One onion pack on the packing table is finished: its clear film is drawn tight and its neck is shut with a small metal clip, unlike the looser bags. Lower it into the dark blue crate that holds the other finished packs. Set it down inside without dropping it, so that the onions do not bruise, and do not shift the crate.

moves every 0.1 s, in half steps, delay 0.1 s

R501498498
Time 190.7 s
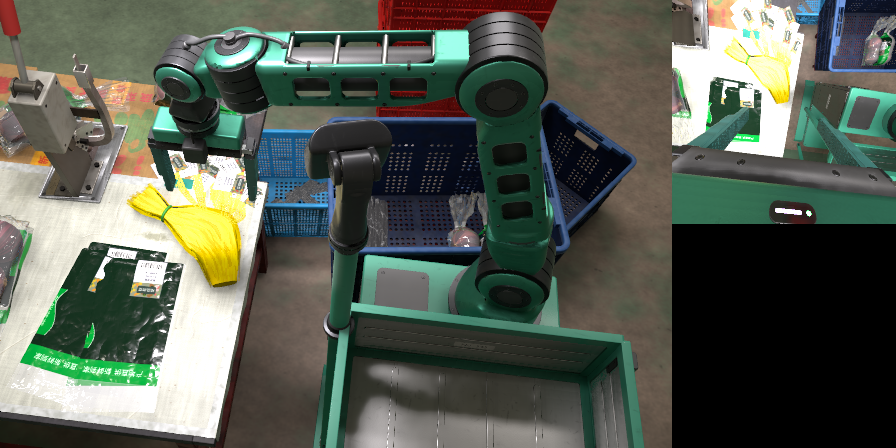C558 R455735412500600500599500487128e553646393

R496504511500496500500
R491510535502492501500
R483520560502484501500
R480524578502476501500
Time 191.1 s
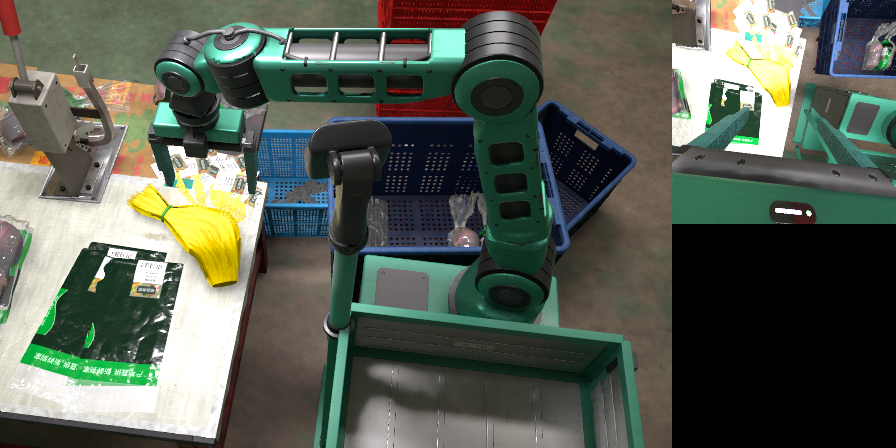C558 R454737417500600500600500491128e553646393

R477530593504470501500
R478532598505466504500
R477534600505464504500
R478530596505464504500
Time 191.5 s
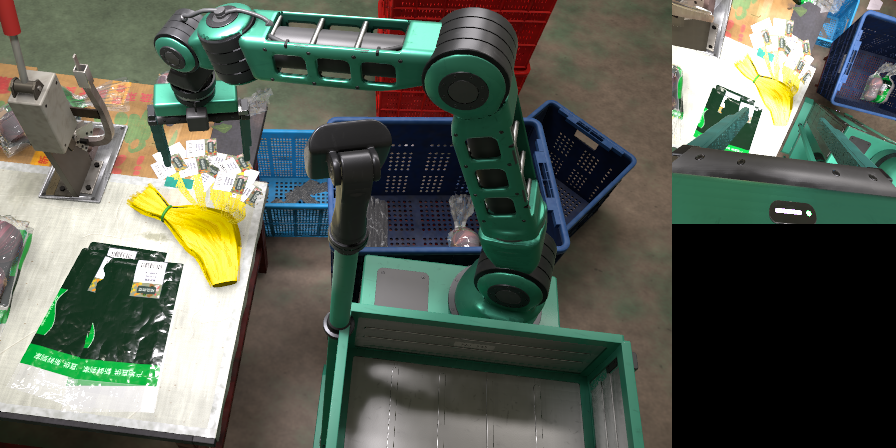C558 R450743437498600502599502514128e546649398

R478530592505464504500
R478528590505462504500
R478530585503462503500
R478528583505462504500
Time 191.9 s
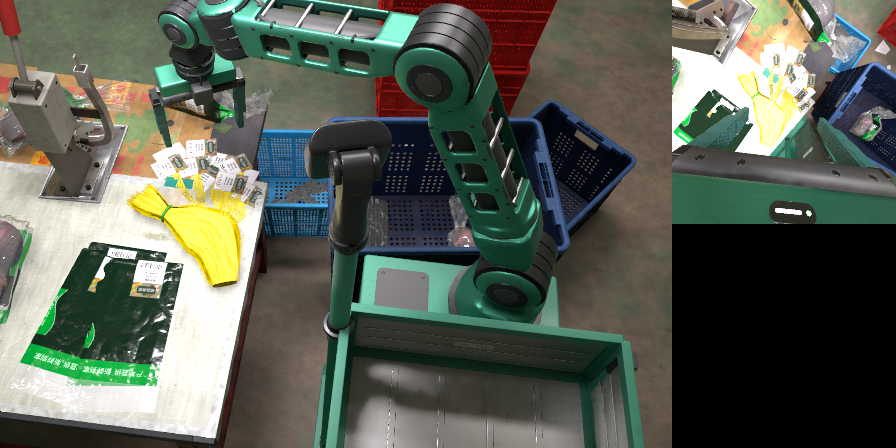C558 R446750456495600504591503541128e538653405

R479530586505462504500
R479530581506462502500
R478532585505462504500
R476532583505462504500
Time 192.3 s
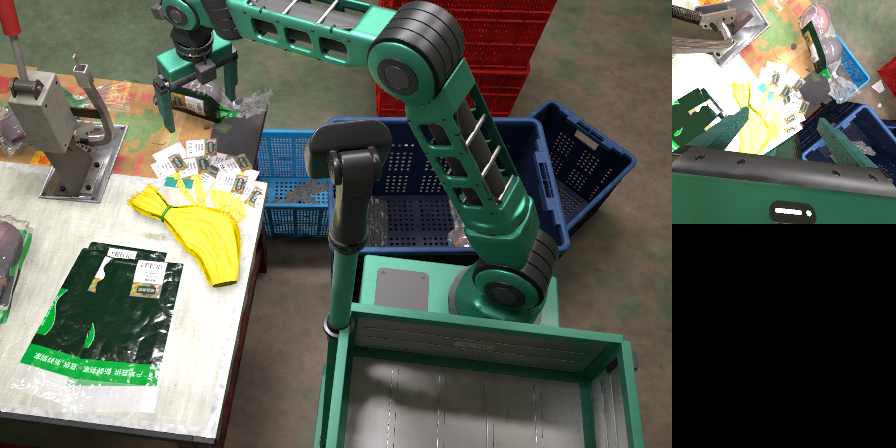C558 R442756474492600505576503565128e531659413

R478532583505464504500
R476534585505464504500
R476536591505462504500
R474540590503462503500
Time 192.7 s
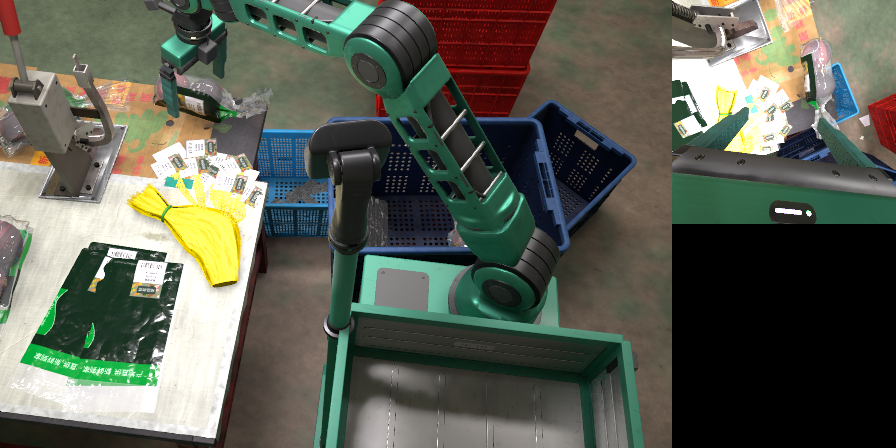C558 R437764493489599505556502583128e524668424

R471542592503464503500
R474542590503468503500
R474538578505474504500
R480536569503480503500
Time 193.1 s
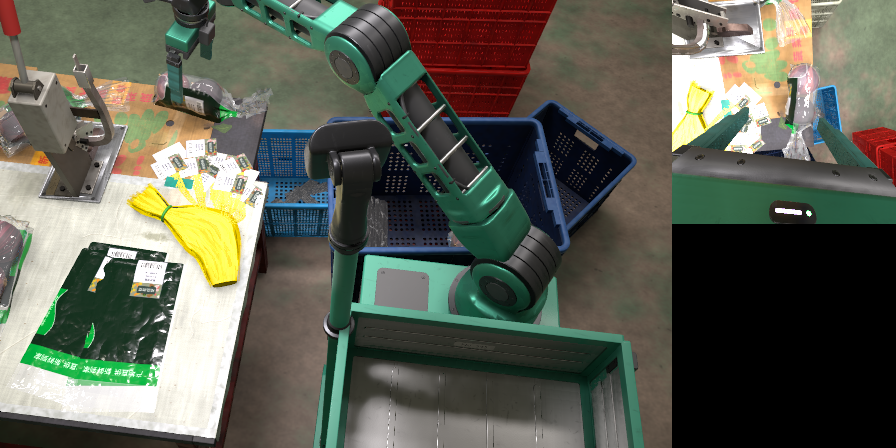C558 R432772512486599504533501594128e518683440

R482526551501488503500
R487524542502494501500
R491514522
R498506508
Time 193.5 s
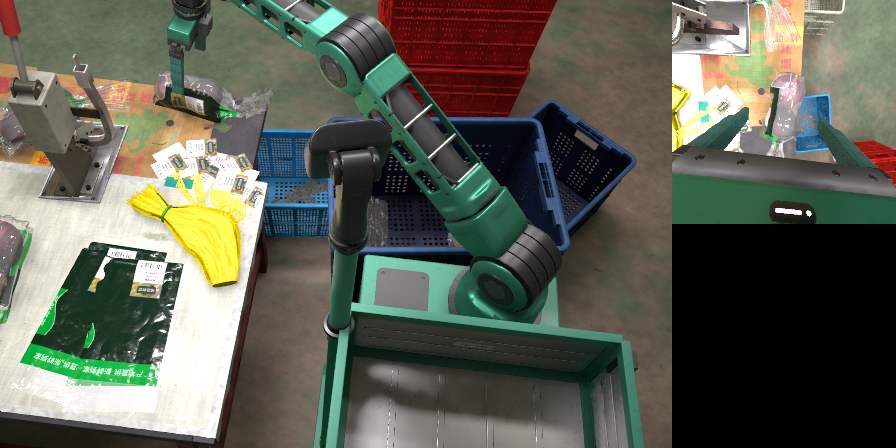C558 R428778523485599504525500597128e514697451

hold
hold
R499498496
hold
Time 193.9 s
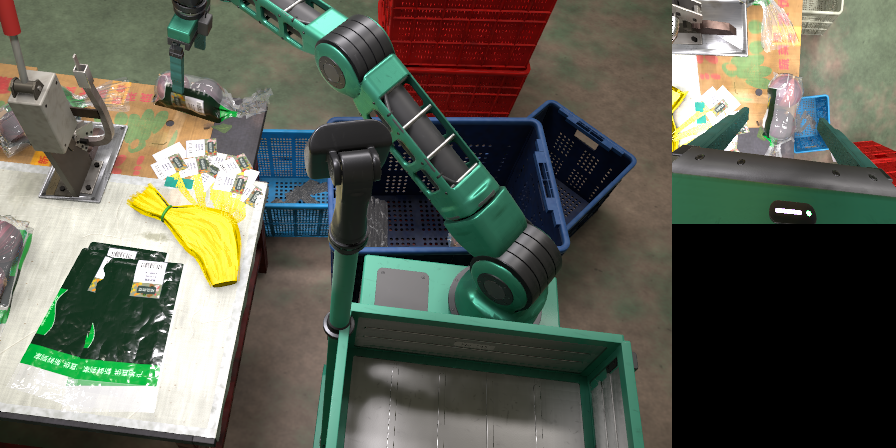C558 R428779524485599504525500597128e514698452

R499506496
R497528497500502500500
R492556498500504500500
R488574498500506500500
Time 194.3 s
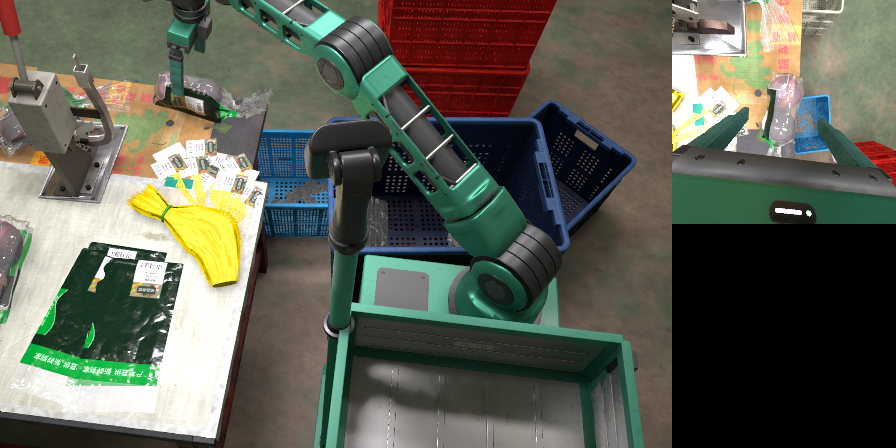C558 R428783524485599504526500596128e513699452

R486578498502506501500
R488574498
R490562497500500500460
R494548500500500500460
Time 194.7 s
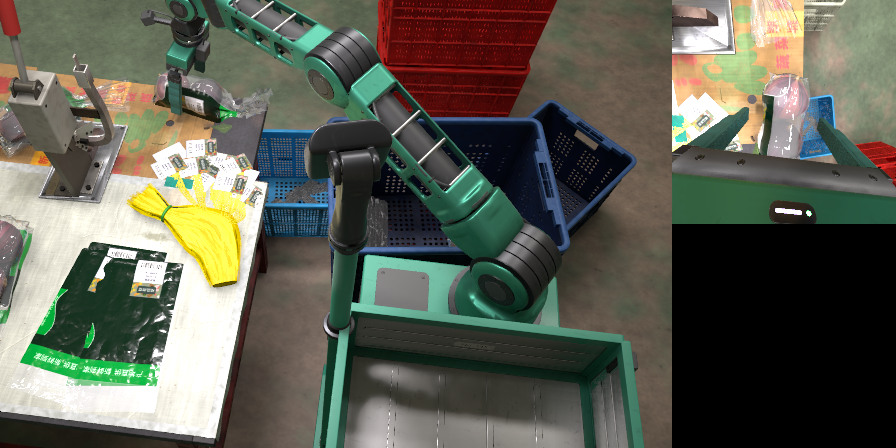C558 R425799525485599505529500596128e509705453

R494532498500500500460
R497516495502500501471
R501504498
hold
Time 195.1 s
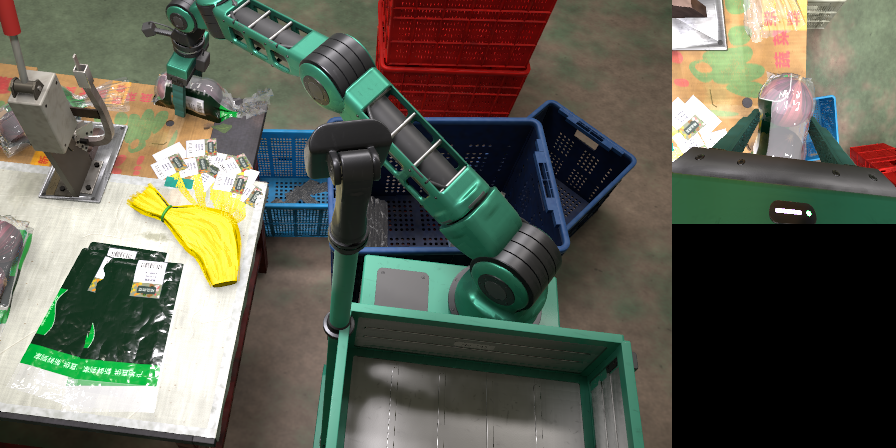C558 R424805525485599505529500596088e508710453

hold
hold
hold
hold
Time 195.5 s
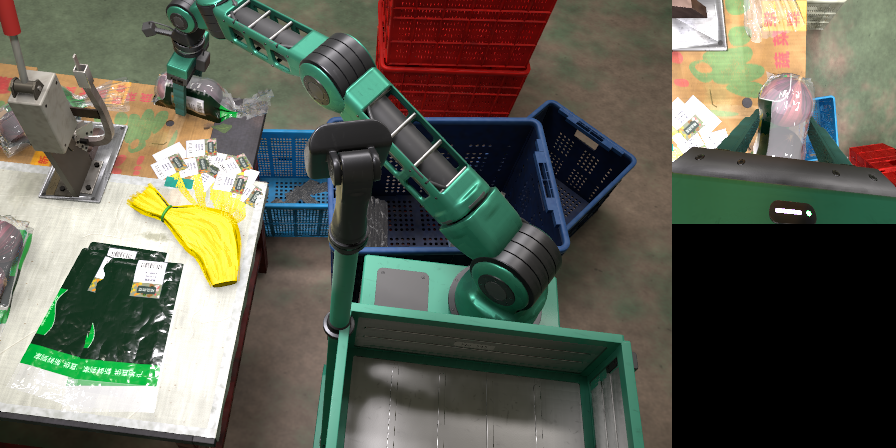C558 R424805525485599505529500596082e508709453

hold
R502496494
hold
hold
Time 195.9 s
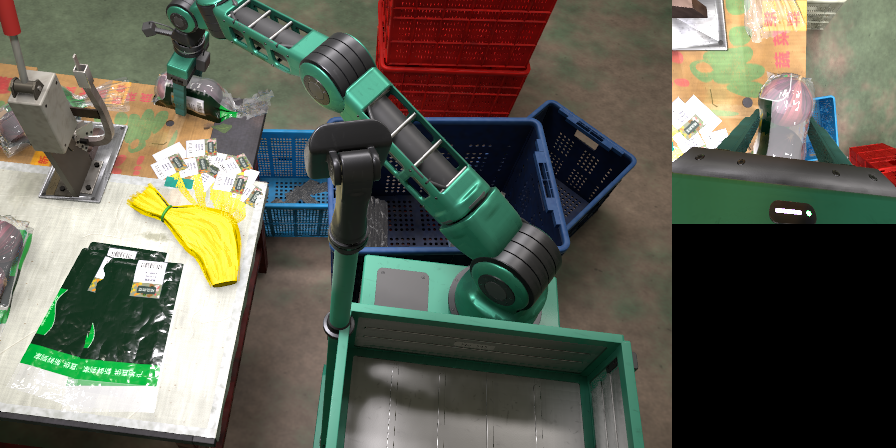C558 R424805525485599505529500596082e508709453

hold
hold
R501498496500500500496
hold
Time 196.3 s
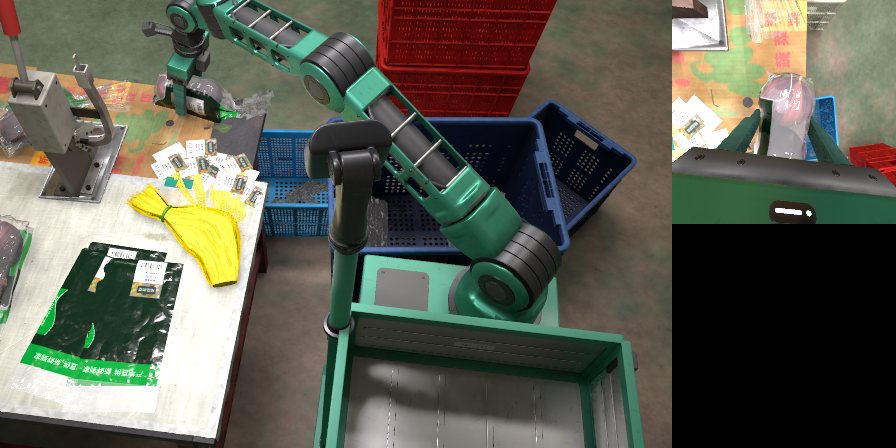C558 R424805525485599505529500596082e508709453

hold
hold
hold
hold
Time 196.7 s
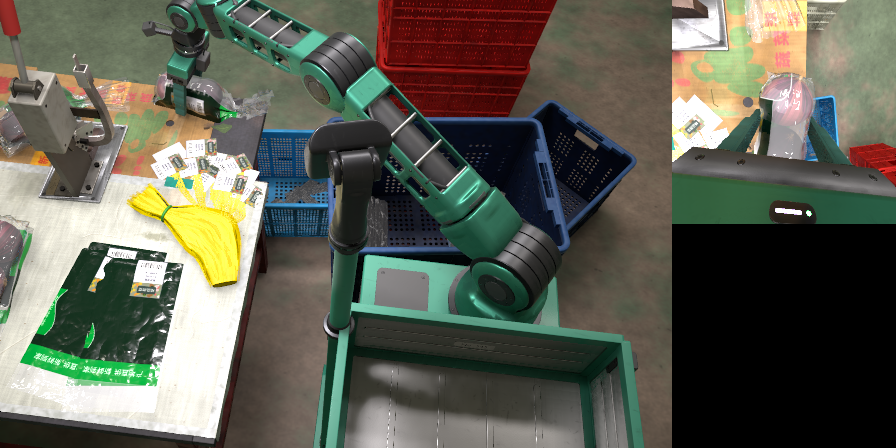C558 R424805525485599505529500596078e508709453

R499500496500500500496
hold
R501498496500500500496
R501498496
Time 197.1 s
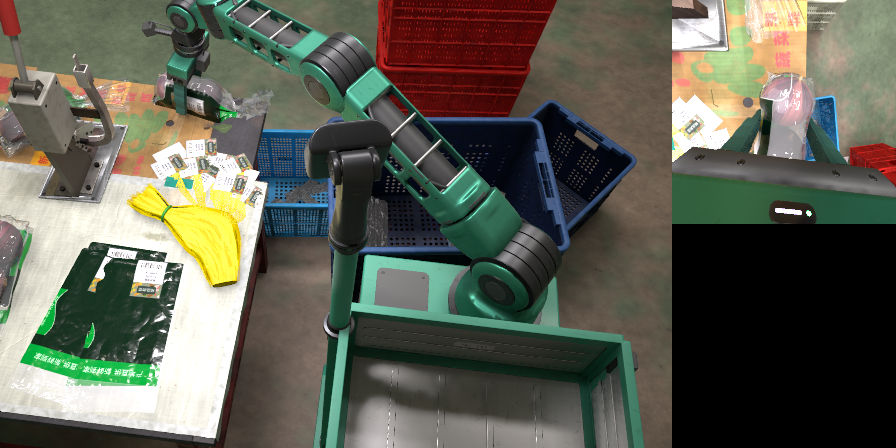C558 R424805525485599505529500596073e508709453

R501500496500500500496
hold
R501498496500500500496
hold
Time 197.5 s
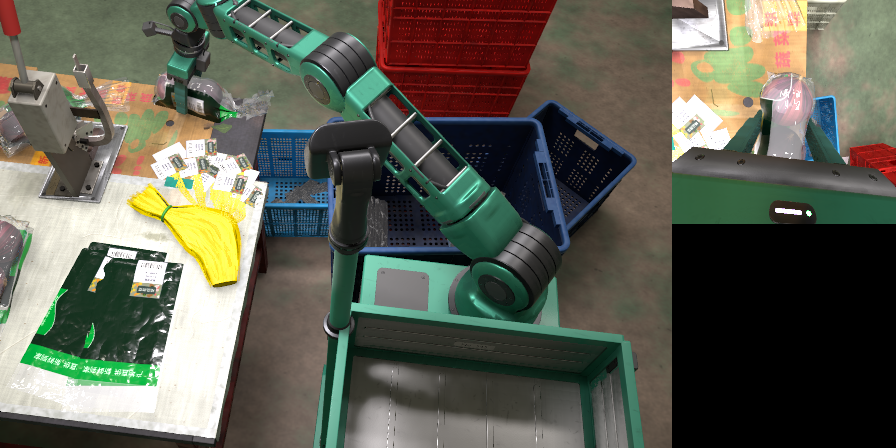C558 R424805525485599505529500596069e508709453

R499496496
R499482496500500500496
R501466496
R508442496
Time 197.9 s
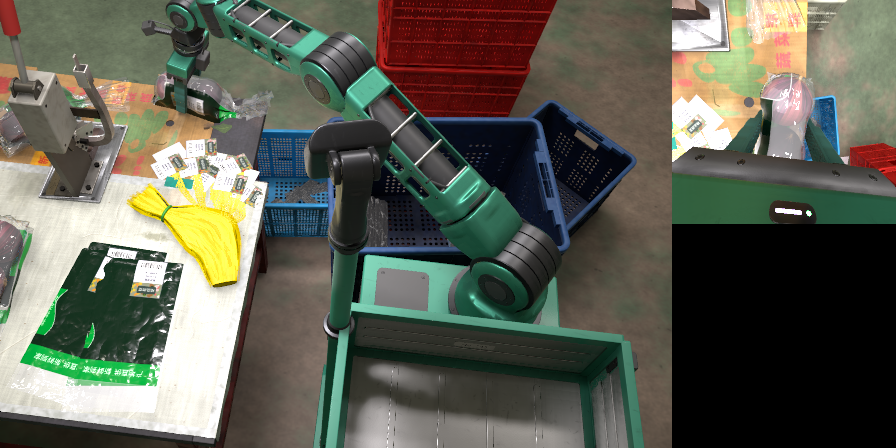C558 R424803524485599505529500596068e508708453

R514428494
R526418491500500500496
R535428488
R542438488
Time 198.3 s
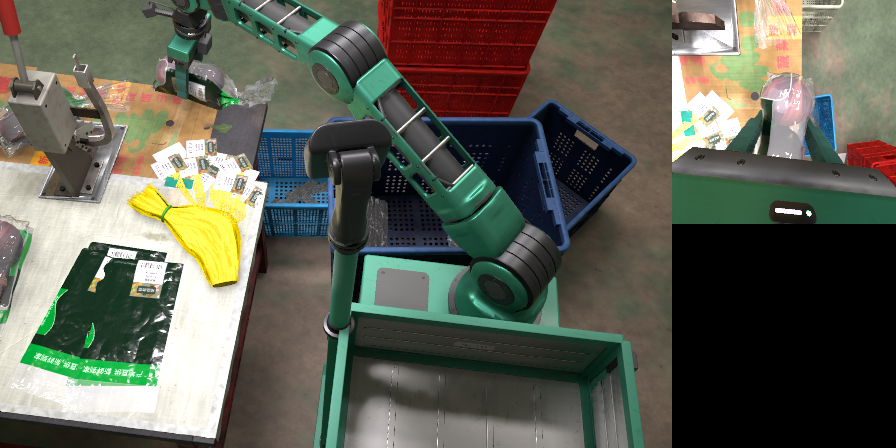C558 R428789524485599505530500596067e511701451

R538456487
R526474491500500500496
hold
R501498496501500498506
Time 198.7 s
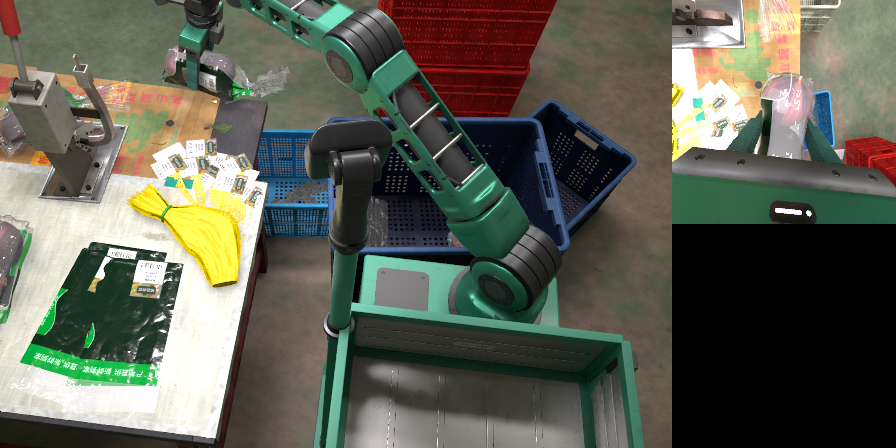C558 R434782522484599505530500596066e517690448

hold
R499496496500500500506
hold
R501496498500500500506
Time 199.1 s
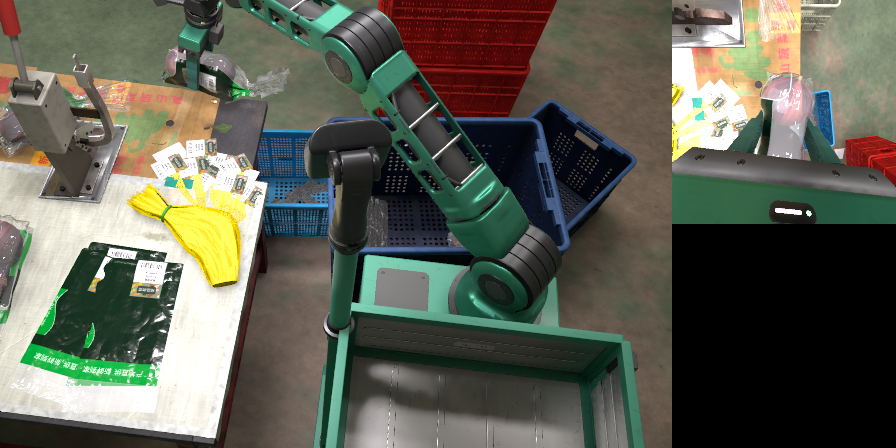C558 R434782522485599505530500596064e516691448

hold
R501496496500500500506
hold
hold
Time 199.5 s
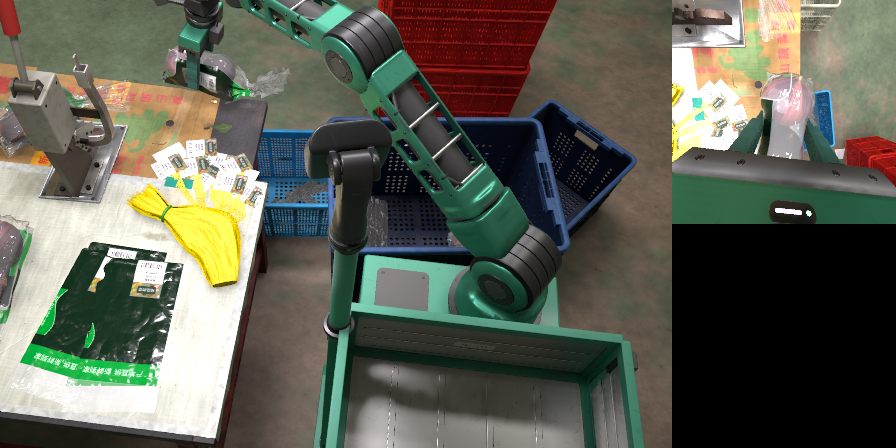C558 R434782522484599505530500596063e517691448

R501496496501500498506
hold
R501496496
R523494495
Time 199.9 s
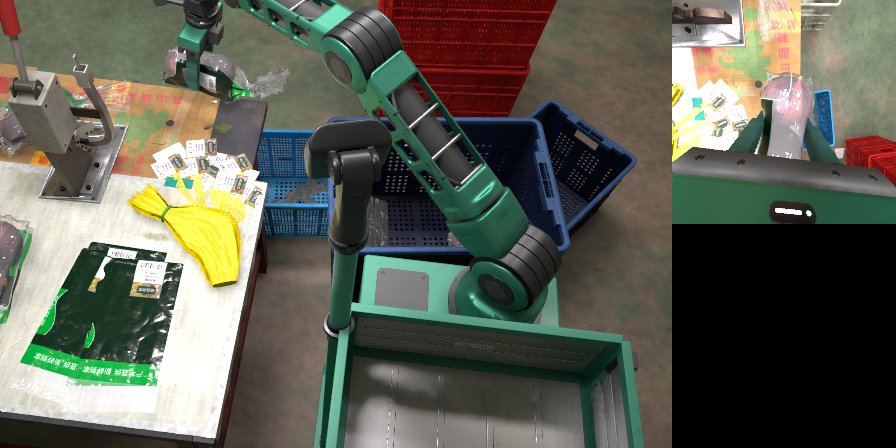C558 R434782522485599505530500595062e516691448

R551494491e520482502
R579492487500506500500e529460488
R596496482500514500500
R608494482500520500506
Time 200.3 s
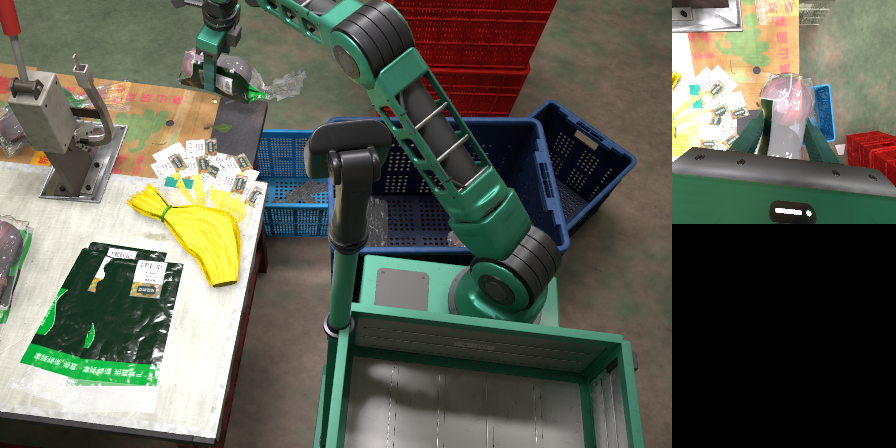C558 R446782521485599505532500595062e520684444

R613496481501522498500
R614496483499526497500
R610494482499528497500
R610494484501528498500
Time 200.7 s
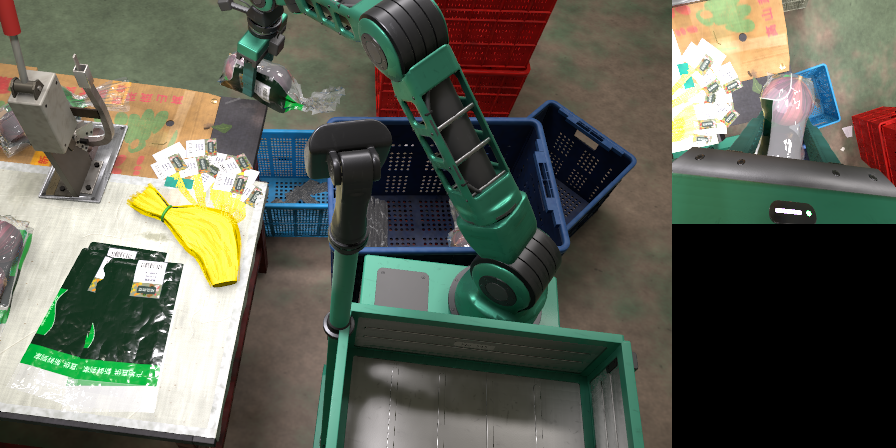C558 R469782517486599508548500588062e529669434

R610494482501530498500
R612494483499532497500
R614494483498534499500
R610494484500532500500e535482494
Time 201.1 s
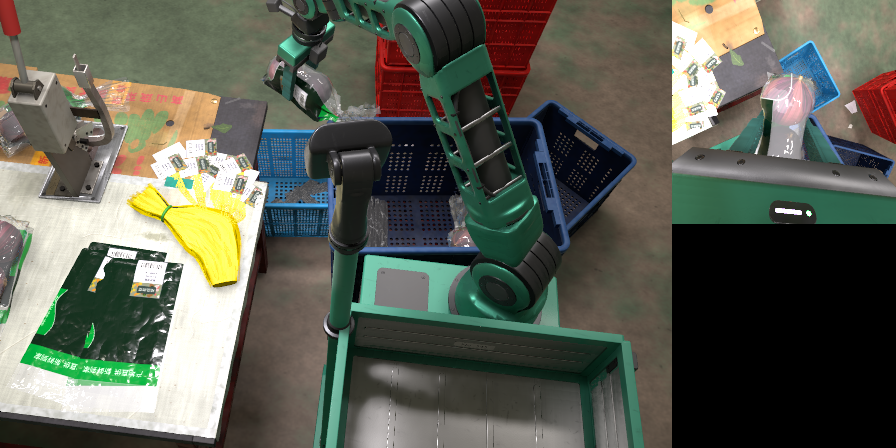C558 R492782514488599511566500575062e540659426

R612494483501534498500
R608496482499534497500
R614498483499536497500
R610500484501534498500
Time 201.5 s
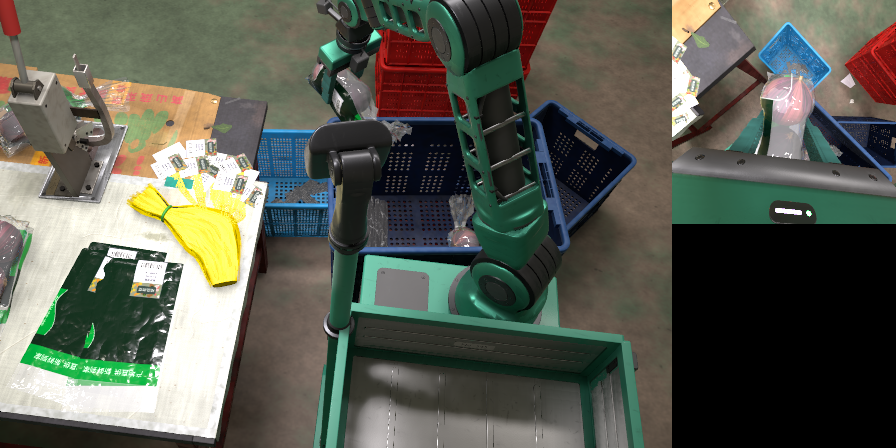C558 R516782510491599513583500556062e550653420

R610502482501532498500
R608510482500532500500
R610516482500532500500
R606524483499530497500
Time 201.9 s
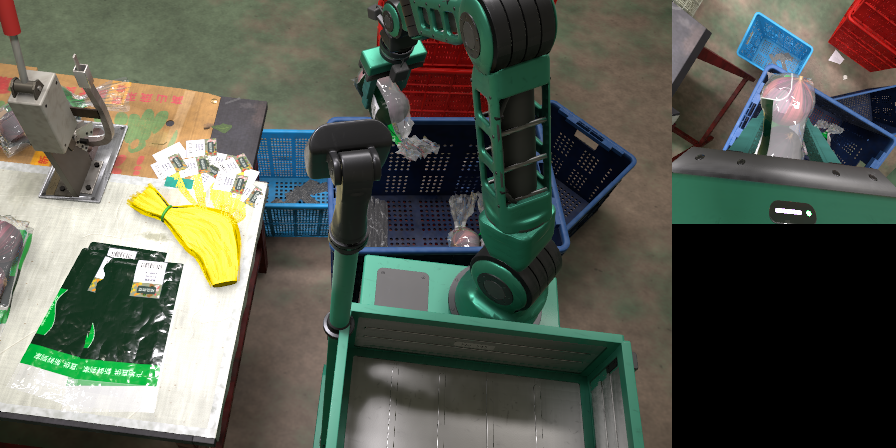C558 R539785507494599515594500535062e560648416

R604532482499530497500e495512536
R597546484501528498500
R591556484500526500500
R581570488500524500500
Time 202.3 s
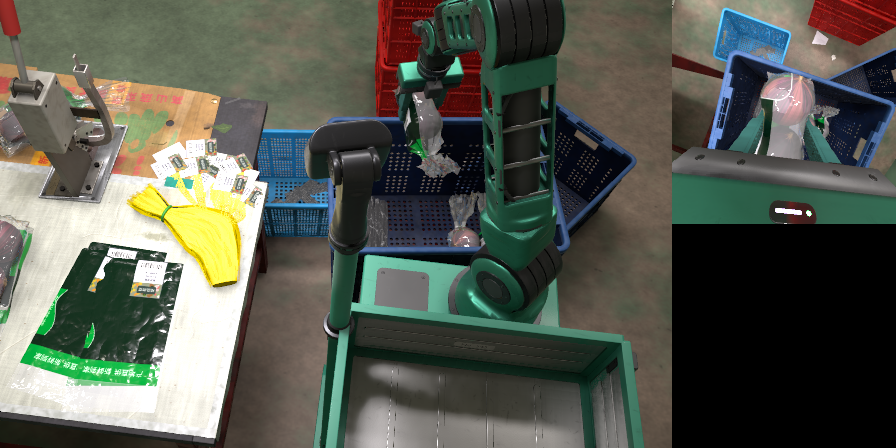C558 R560794504498599516599500515062e563648417

R569580488500522500500
R554590489501514498500
R538596493e456568614
R520600496e452580619
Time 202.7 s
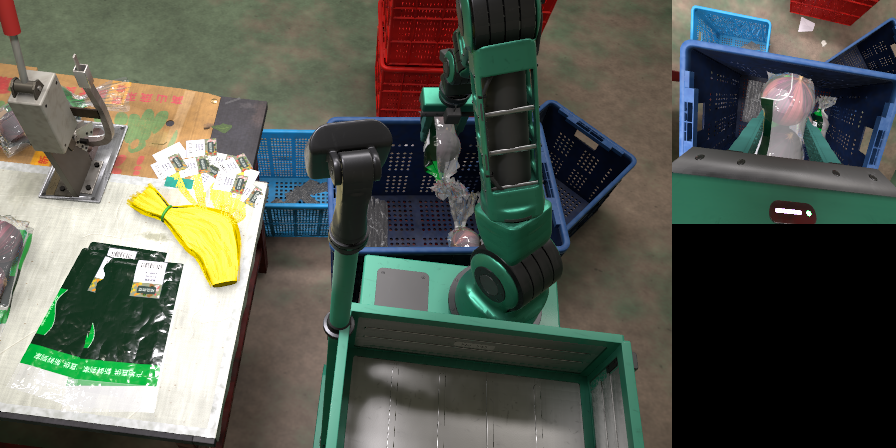C558 R573812502500599516600500502062e560654430

R512604495
R505604497
R501606498
R499602497
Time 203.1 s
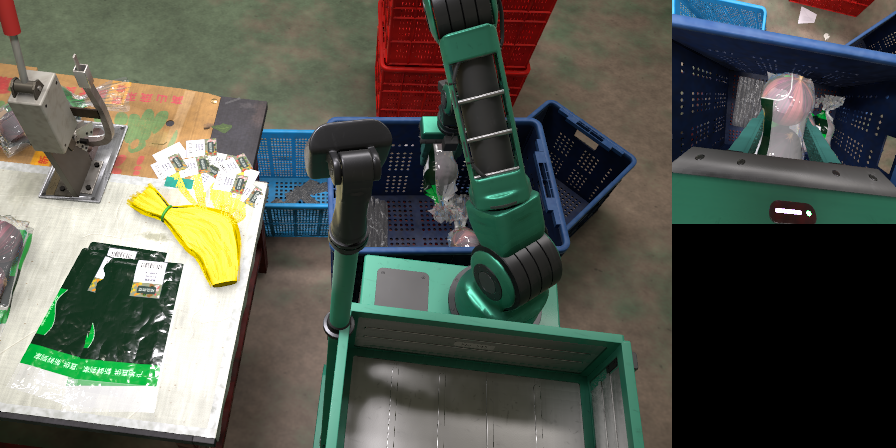C558 R576835502500599516600499502062e552669451

R499606497e471614598
R499608497e473622592
R503604499e483620583
R501604498e489622576
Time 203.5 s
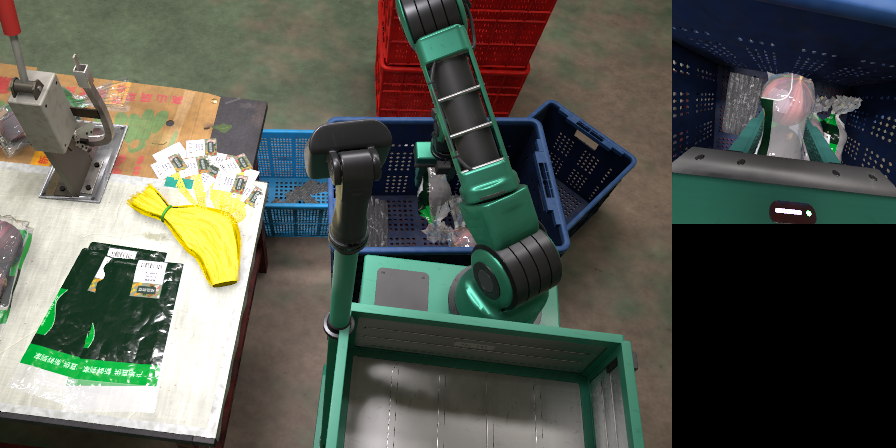C558 R576858502500599516600499502062e546689468

R498606499e489624568
R501604498e492624558
R501602498e497622551
R501594498e500614542
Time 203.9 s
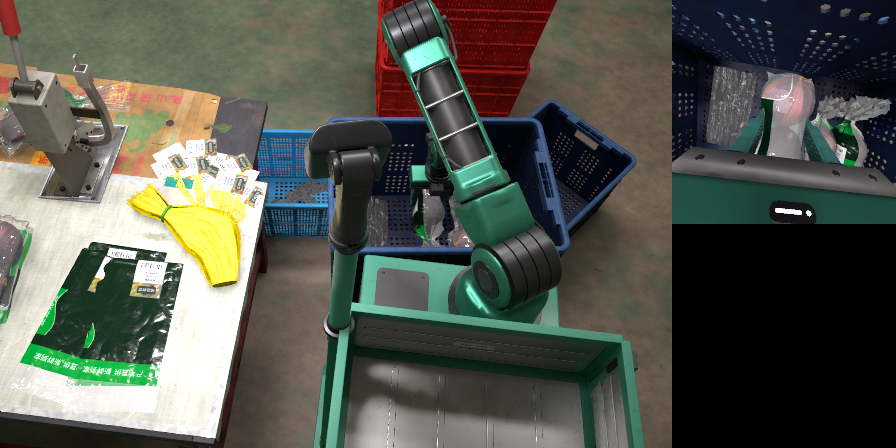C558 R576882501500599515600500502062e543711481

R501586498e502606534
R501568498e504590526
R498558499
R498540499
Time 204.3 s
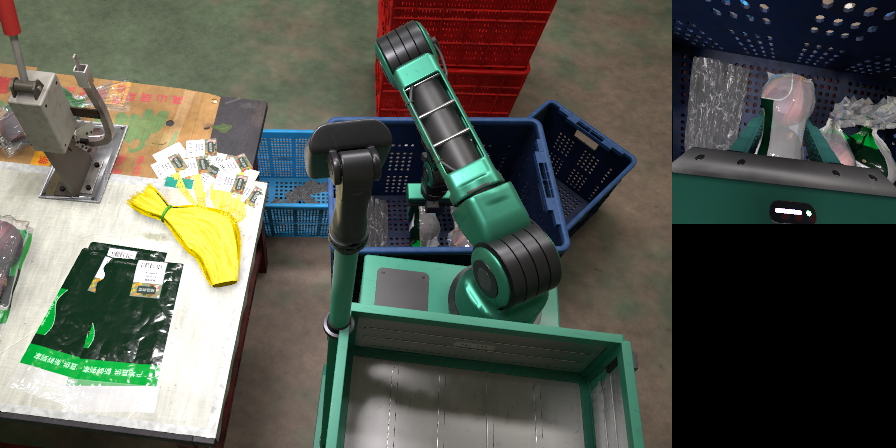C558 R576900501500599516600500502062e543731487

R501526498
R501510498
hold
hold
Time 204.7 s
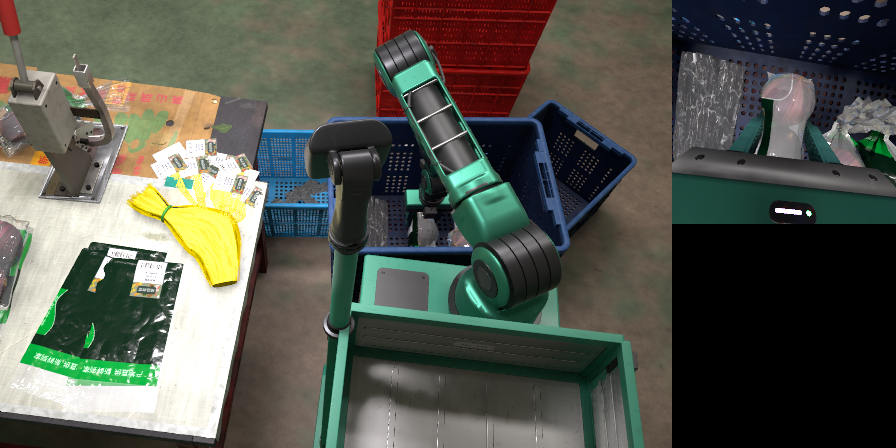C558 R576906501500599516600500502062e543738489

hold
hold
R500496500
hold
